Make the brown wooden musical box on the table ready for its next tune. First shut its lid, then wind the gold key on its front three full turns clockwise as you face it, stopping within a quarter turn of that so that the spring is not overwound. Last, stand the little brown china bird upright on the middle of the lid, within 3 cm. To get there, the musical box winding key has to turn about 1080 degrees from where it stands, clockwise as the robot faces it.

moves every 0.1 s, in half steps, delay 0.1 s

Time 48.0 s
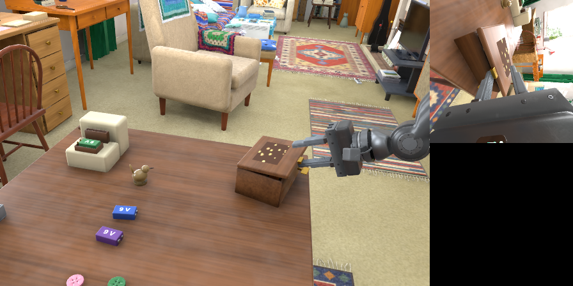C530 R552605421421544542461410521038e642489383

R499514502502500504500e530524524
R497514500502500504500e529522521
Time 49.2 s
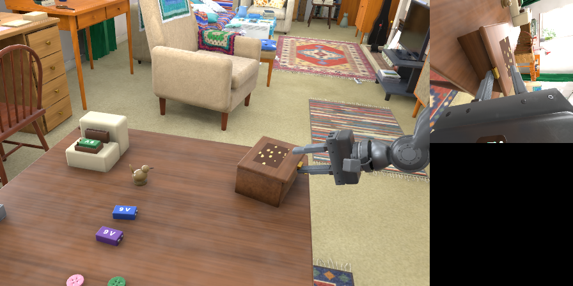C530 R553609421419541543464409519038e648497391

R553542512494496488500e590534516
R544554527493498485500e584544521
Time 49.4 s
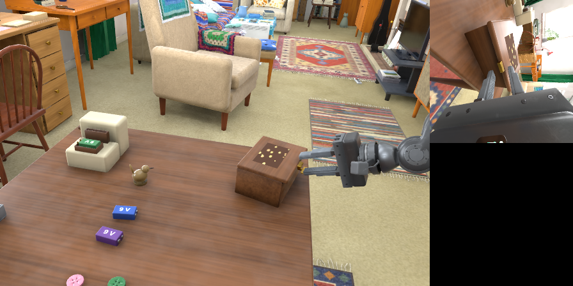C530 R557611420420543541461410520026e655499392

R521548535492498487500e559546521
R497538535494500491500e536540521
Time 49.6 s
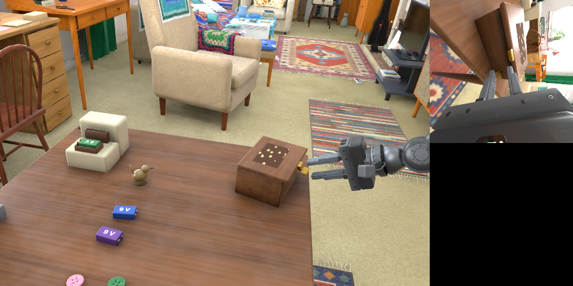C530 R563616423422549539456413521026e663504395

R480524528e519536519
R477516518e508524513
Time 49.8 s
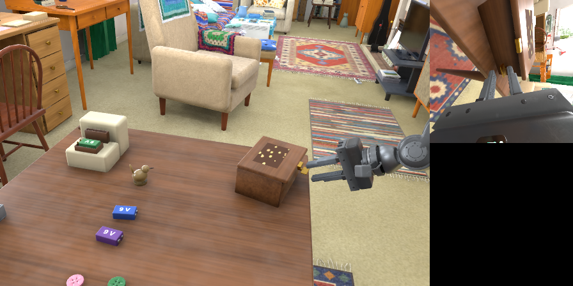C530 R563620427423552538453415523026e665508397

R484508508e506512505
hold
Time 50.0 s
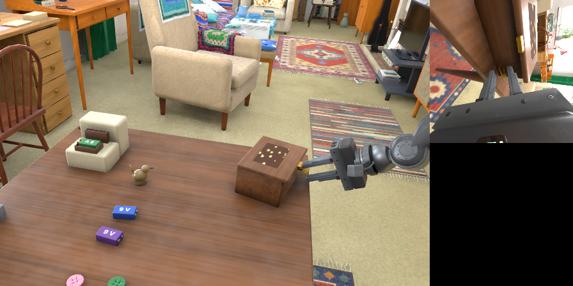C530 R561621429424552538453415523026e665510399

hold
R498502496485510507483
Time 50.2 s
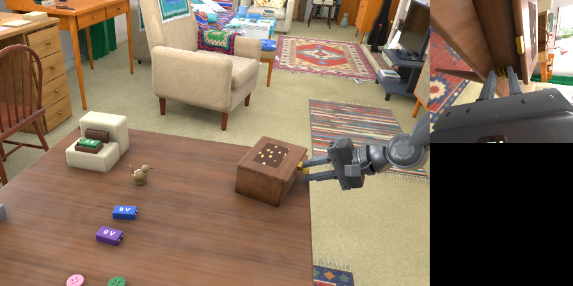C530 R560622429424553538453415523026e664511399

R499500494467524515500
R498502496443540528500
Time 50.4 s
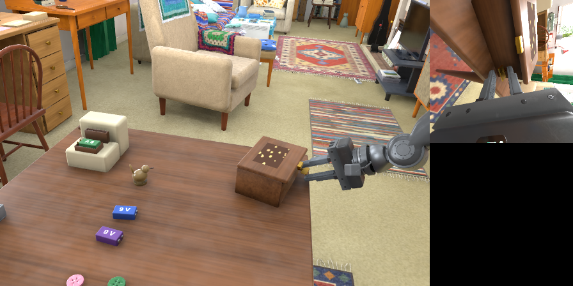C530 R560621429424553538455415528026e665511399

R498504499422554540500
R499504502413560545500
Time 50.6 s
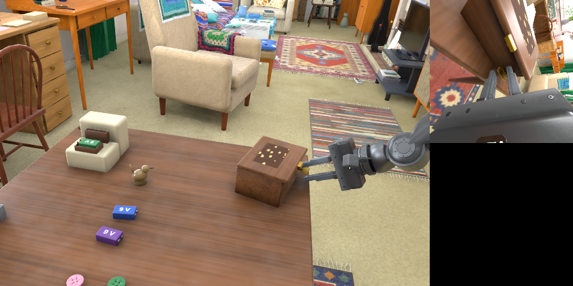C530 R560621428424553538469419550020e669514400

R500508500413560545500
R498508499413560545500e579586508
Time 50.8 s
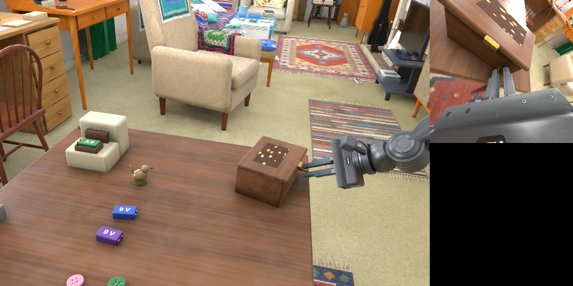C530 R560621429424553538496437578011e677521401

R497508498411560544500e574588504
R497506498411560544500e566586498
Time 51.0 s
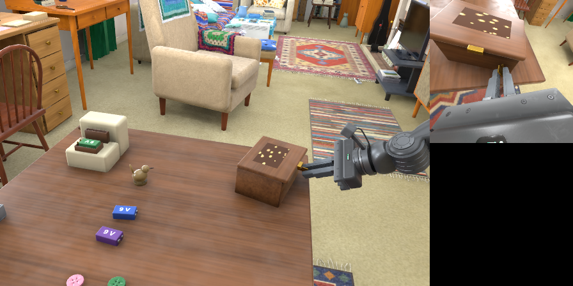C530 R561621428424552539524467591010e684529403

R497504500413562545500e545556496
R497504500413562545500e526526494
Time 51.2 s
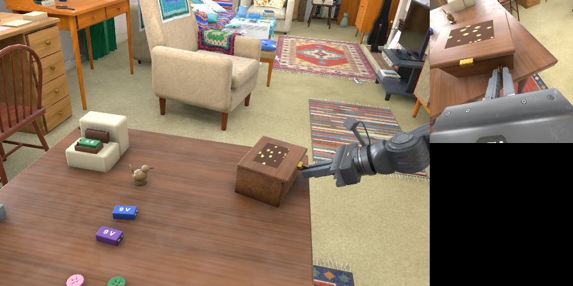C530 R560621428424553538552513584009e691541403

R497504500413560545500e516508495
R499504502413562545500e512500494
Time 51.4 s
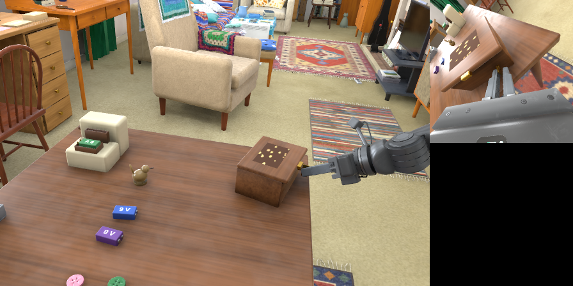C530 R560621428425553539562539568010e691541403

R499506504413562545500e509496494
R499506504413562545500e511502495
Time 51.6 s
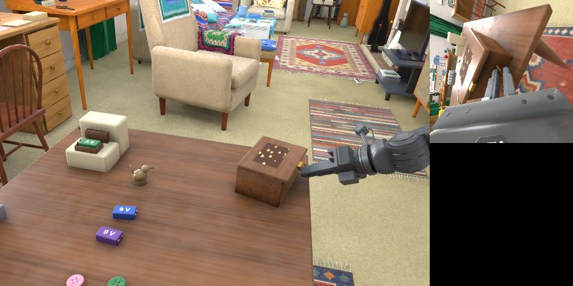C530 R560621428424553538565568535011e692541403

R499508504414562544500e511504495
R498510503414562544500e507500497
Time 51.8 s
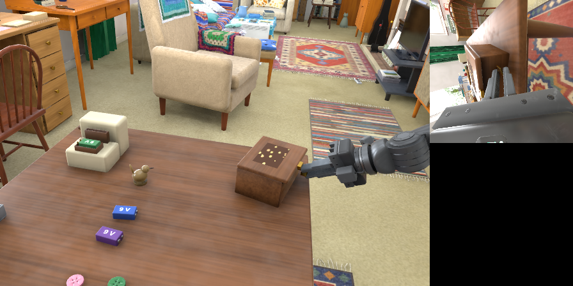C530 R560620428424552538555583496010e692541403

R498510503418558542500e505494496
R498510503448536524500e505496496
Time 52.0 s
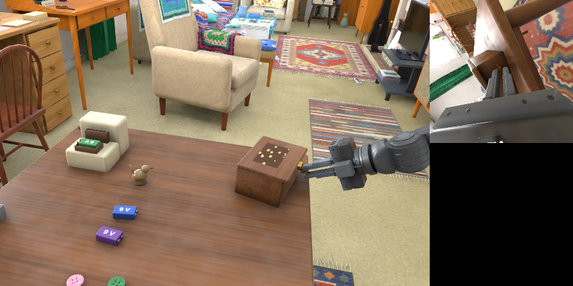C530 R560620428424552538536583458010e692542403

Re505496496
R498510503498502499500
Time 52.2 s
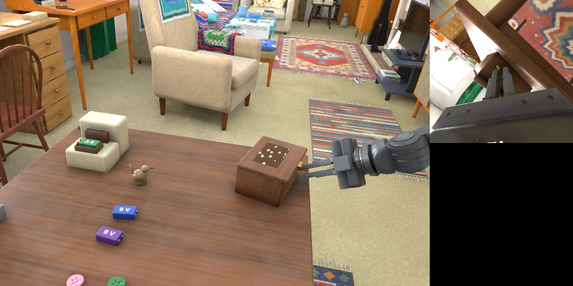C530 R560620428424552538519574436010e692541403

hold
hold
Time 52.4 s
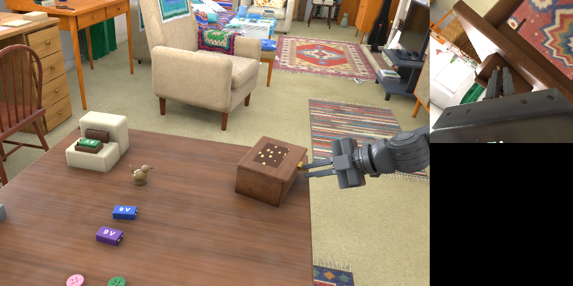C530 R560620428424552538518574435010e692542403

R497504500500500500500
hold
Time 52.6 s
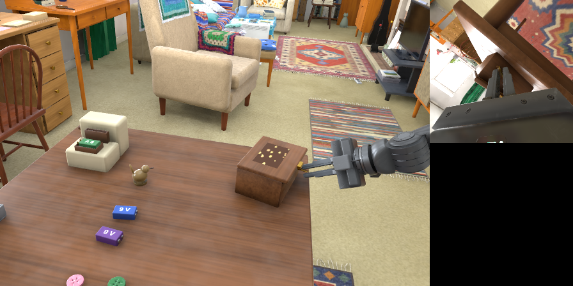C530 R560620428424552538518574435010e692542403

hold
hold
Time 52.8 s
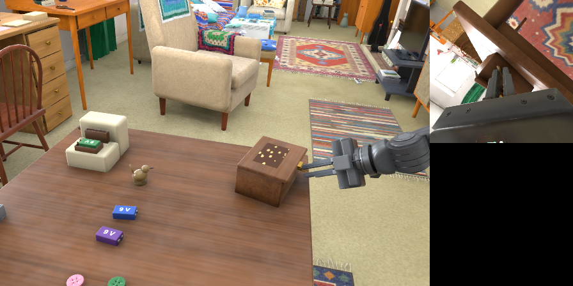C530 R560620428424552538517574435010e693543403

hold
R500506500464524516500e509496494
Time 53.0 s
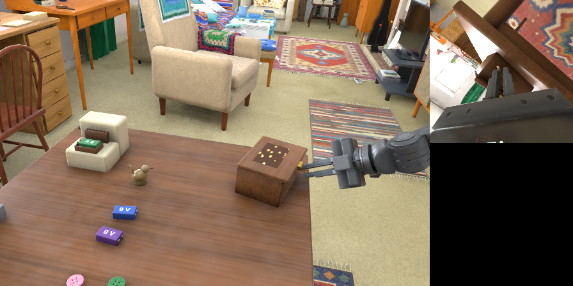C530 R560620428424552538517574435009e693542403

R502508501425550535500e509494494
R502508501412560543500e514502495
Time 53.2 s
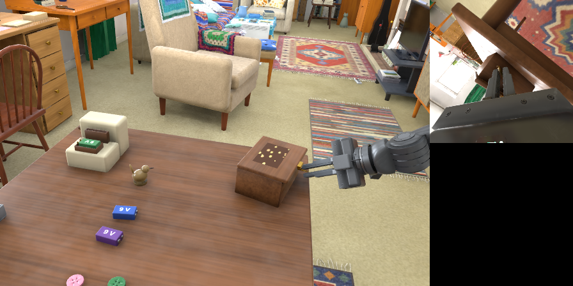C530 R560620428424552538510567427009e692542403

R500506500411562544500e515506493
R497504500413562545500e512500494
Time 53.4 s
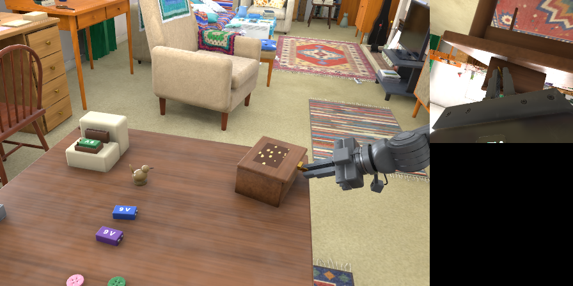C530 R561621428424553538483539410009e693542403

R497504500413562545500e509496494
R497504500413562545500e512502494
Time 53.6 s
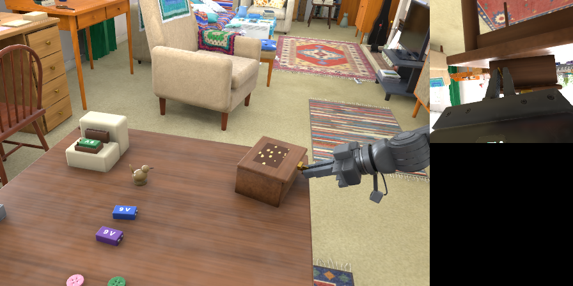C530 R561621428424553538458504410009e693542403

R497504500413562545500e515508493
R497504500413562545500e519518494
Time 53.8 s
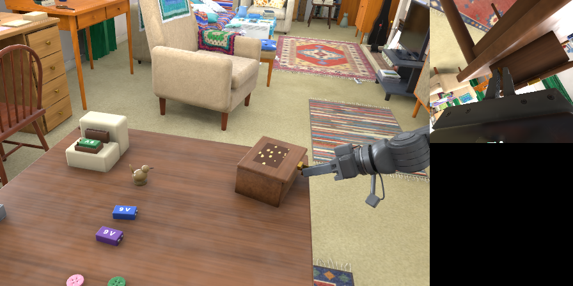C530 R561621428424553538441468426009e693543403

R499504502413562545500e533546492
R500504503411562544500e545576488
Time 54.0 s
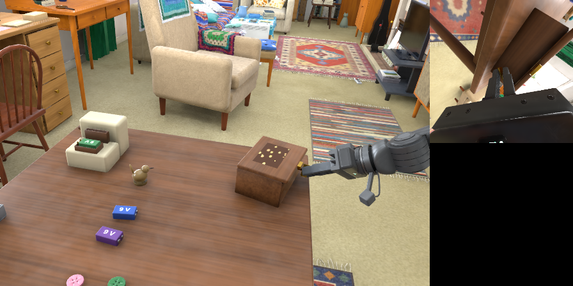C530 R561621428424552538435437456010e694544403

R502506504418558542500e538564488
R500506503448538527500e521528491
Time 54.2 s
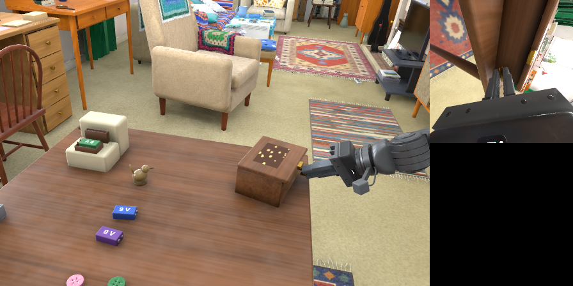C530 R561620428424552538442419495010e698552402

Re512504494
hold
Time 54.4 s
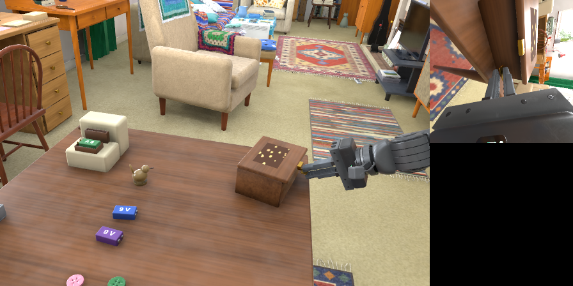C530 R561620428423552538453414521010e699556402

R500508503500500497500
hold
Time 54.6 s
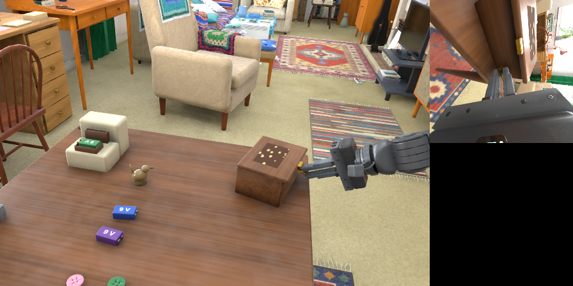C530 R561620428423552538454414523010e699557402

hold
R506502499500500497514
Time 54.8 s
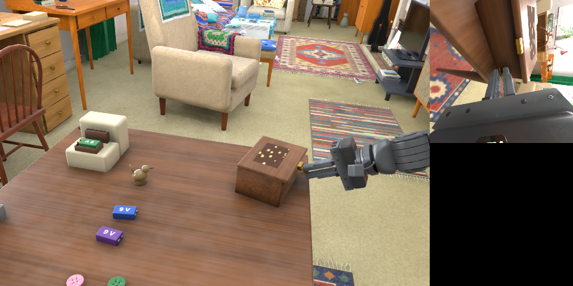C530 R561620428423552538454414523010e699556402

R512498494506496495500
R510496493537474480500
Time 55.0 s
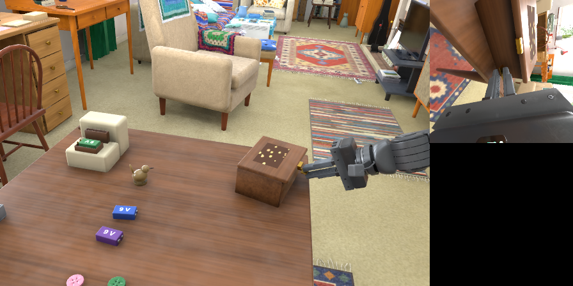C530 R561620428424552538453415524009e700556401

R505496496570452462500
R501500498585440455500
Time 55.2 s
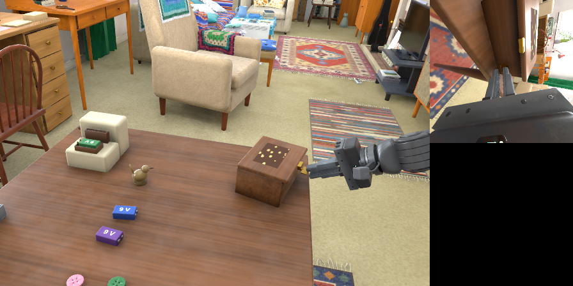C530 R563619427424552538447416510013e700551401

R497502500587438455500e462408495
R496502502587438455500e456412493
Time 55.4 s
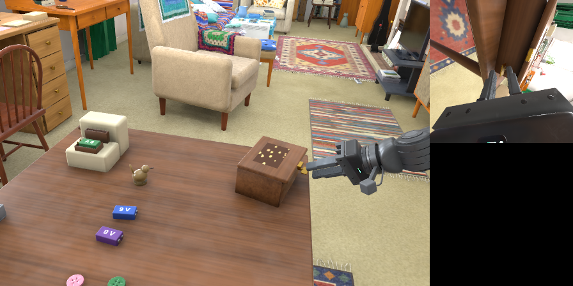C530 R564619427424553538436428471024e695540401

R496502499587438455500e453418490
R497504500587440455500
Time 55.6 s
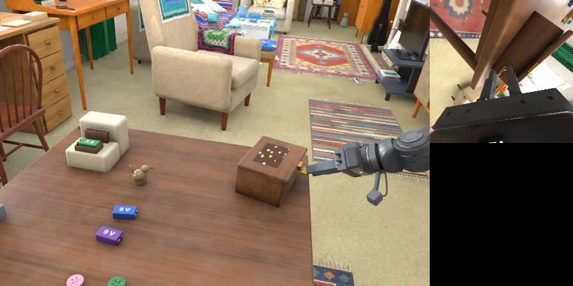C530 R563619427424553538437455437024e689531401

R497504500587440455500
R496502499587440455500e445432484
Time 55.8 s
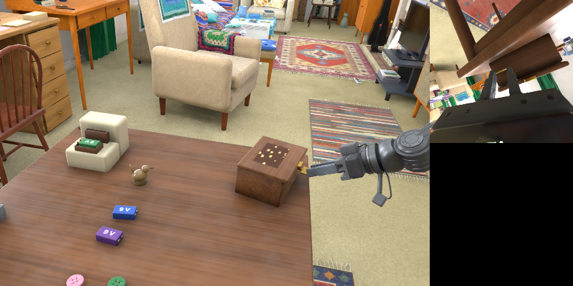C530 R563619427424553538450490414024e683522400

R496502499587440455500e437432481
R496502499587440455500e444444482
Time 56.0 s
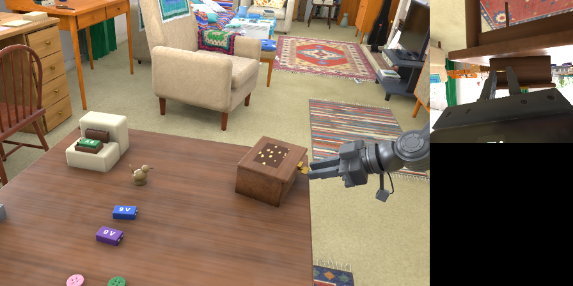C530 R564619427424553538472526408024e676515399

R497504500586440453500e478474489
R497504500586440453500e501494496
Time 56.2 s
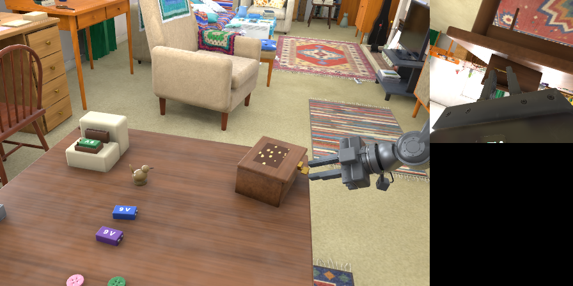C530 R563619427424553538500558419024e668508397

R499504502587440455500e514502498
R497502500587440455500e513502499
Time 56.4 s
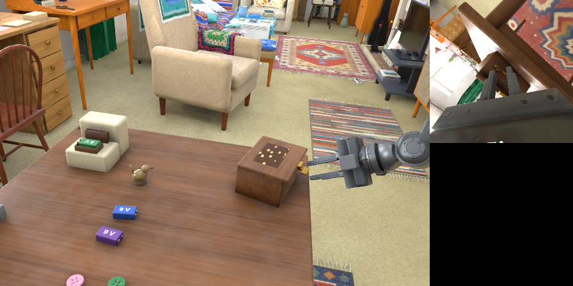C530 R564619427424553538527578444024e666507396

R497504500587440455500e516504499
R496504499588440453500e517506500
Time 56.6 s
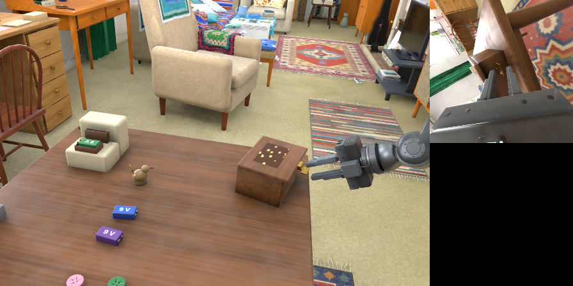C530 R564619427424553538550585481024e666507396

R497504500588440453500e517506500
R497502500588440453500e518506499
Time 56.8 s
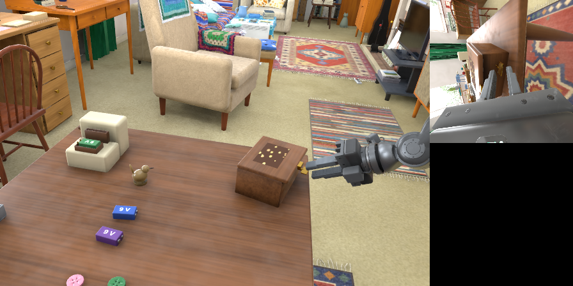C530 R563619427425553539563575521024e666507397

R497502500588440453500e516504499
R497504500587440455500e511502498
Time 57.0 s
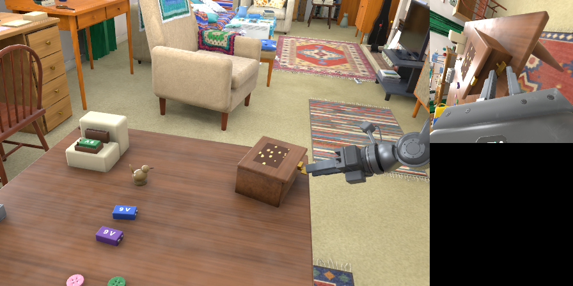C530 R563619427425553539565551557024e666507397

R497504500587438455500e516504499
R497504500587438452500e516504499
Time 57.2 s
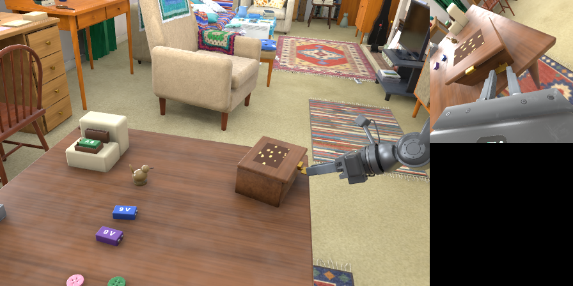C530 R563619427424552539555518582024e666507397

R497504500588440453500e514502498
R496502499588440453500e514504498
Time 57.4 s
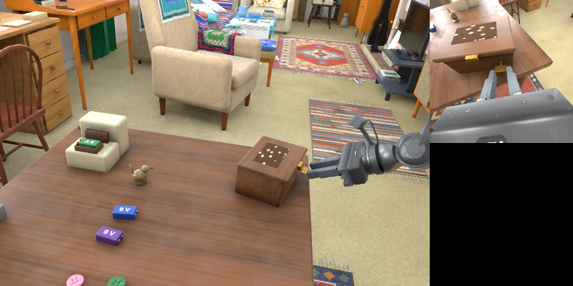C530 R564619427424553538534481592024e666507397

R497504500588440453500e517504500
R496504502587440455500e514506501
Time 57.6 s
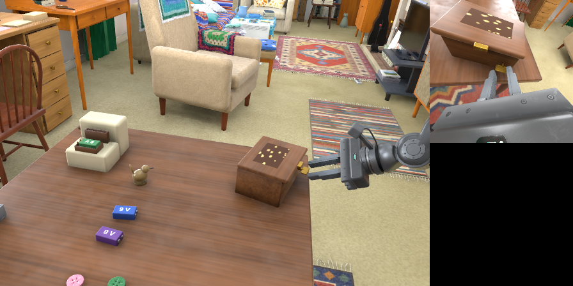C530 R563619427424552539507448585024e666507397

R492506501583442457500e508506503
R484512505566454464500e503512507
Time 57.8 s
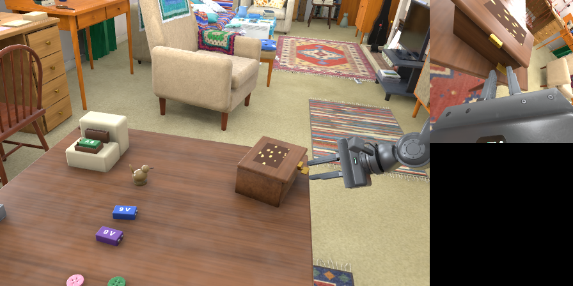C530 R563619427424552539479424562024e666507397

R480516510545470476500e503520512
R485514507523484489500
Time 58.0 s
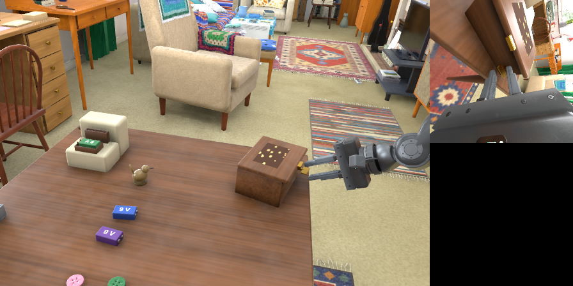C530 R562620427424553538459416535024e665508397

hold
hold
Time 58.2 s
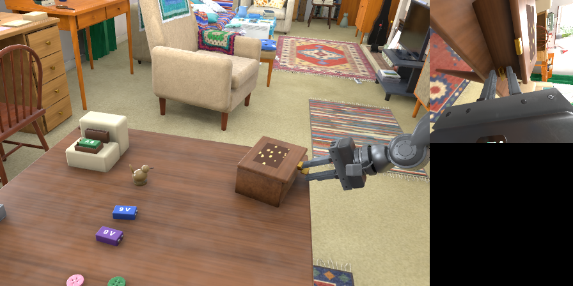C530 R560621428424552538453415523024e664510399

hold
R501502498485510507486
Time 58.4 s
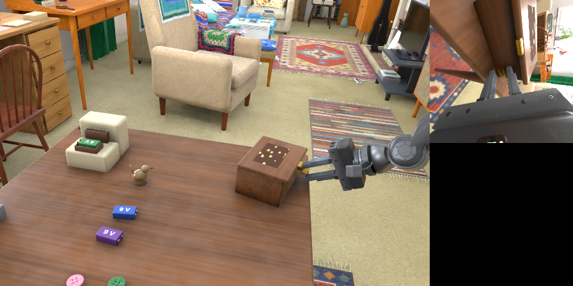C530 R560621428424552538453415523024e664510399

R504502498467524515500
R502504497443540528500
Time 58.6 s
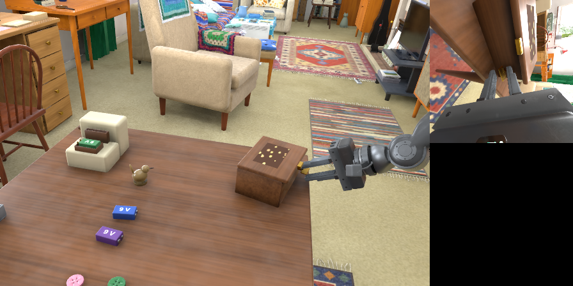C530 R561621428424552538456415528024e665510399

R500506500423554541500
R499504502414560547500
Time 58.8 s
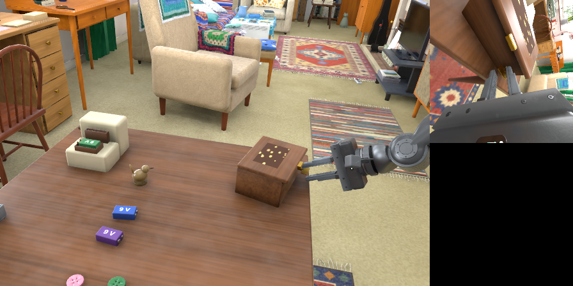C530 R561621428424553539469419550018e670513400

R500506500411560544500
R498506499411560544500e578582505
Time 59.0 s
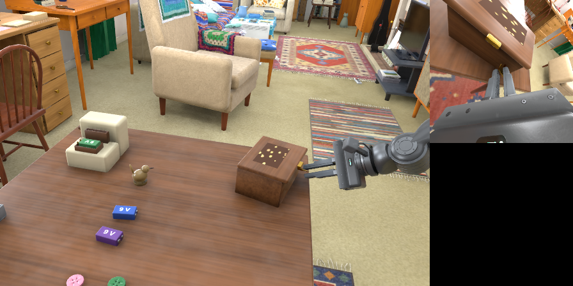C530 R561621428424552539497437577010e677521401

R498506499413560545500
R500506500413560545500
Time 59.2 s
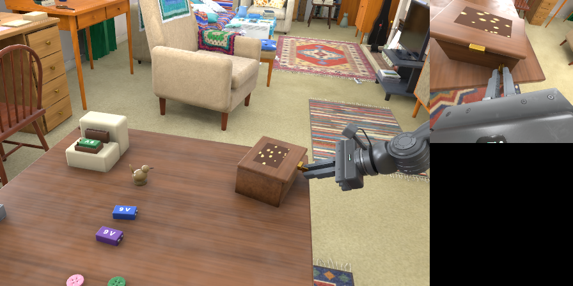C530 R561621428425553539524467591010e684529402

R497504500413560545500e545554496
R497502500413562545500e525526496
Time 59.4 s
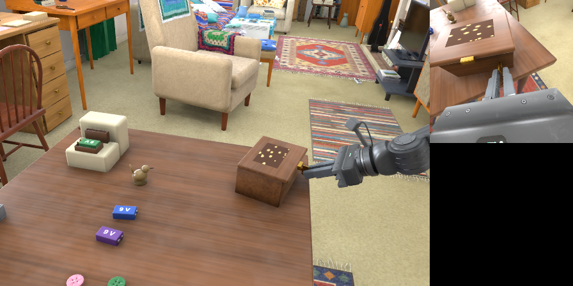C530 R561621428425553539548503588010e691538403

R496504499413562545500e514506495
R497504500414562547497e512504494
